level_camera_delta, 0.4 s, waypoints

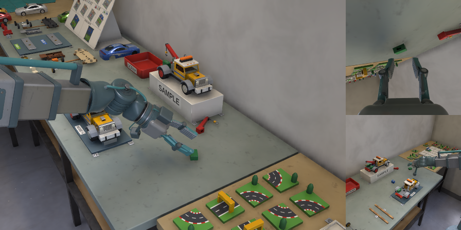R 51 569 780, 79 61 2, 19 -28 94, 45. Base. Camera 620, 1 53 85, 100 -1 0

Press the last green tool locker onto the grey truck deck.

R498503500466476485500 B500500500
